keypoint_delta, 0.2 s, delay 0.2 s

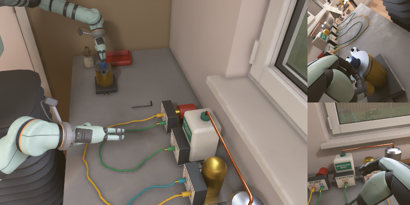R -129 505 503, 21 61 76, 97 -2 -25, 81, tips 13 -10 103, 18 89 104, 3 90 105. L -249 639 1105, -1 100 1, -44 -1 90, 0, tips 17 -35 89, 16 -44 91, 6 -37 57. Base. Camera 751, 1 63 78, 100 -1 0

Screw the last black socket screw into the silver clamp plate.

R501500501500501499500501500 L502499501523500501482499494t499495496i501509495m500500500 B500500500
